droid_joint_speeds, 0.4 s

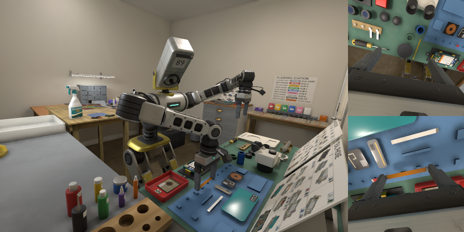R joints 104 41 -113 102 -82 74 -121, 449 -182 50, 0 0 -100, -4 -100 0, 102. L joints 124 49 -100 99 -66 102 -129, 419 228 258, 0 0 -100, 0 -100 0, 110. Torso joints 336. Base. Camera 707 -707 430, -63 75 -22, 76 65 6

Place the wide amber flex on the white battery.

[0.02, -0.26, 0.08, 0.51, -0.08, -0.03, 0.78, 0.10, 0.00, 0.00, 0.00, 0.00, 0.00, 0.00, 0.00, 0.00, 0.000, 0.000, 0.000, 0.000]
